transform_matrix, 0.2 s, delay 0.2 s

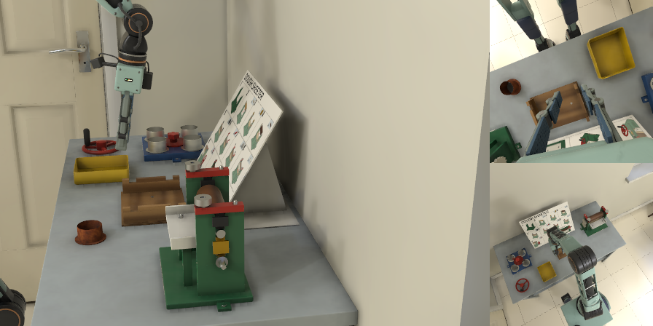R 455 7 153, -17 2 -98, 9 100 1, 48. Base. Camera 485 -1639 658, 15 93 -33, 99 -16 -1
matrix: -0.981 0.088 -0.172 0.455 0.086 0.996 0.022 0.007 0.173 0.007 -0.985 0.153; gripper: 0.048
base: 0.000 0.000 0.000

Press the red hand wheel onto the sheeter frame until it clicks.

matrix: -0.946 0.121 -0.300 0.439 0.110 0.992 0.054 0.115 0.304 0.018 -0.952 0.140
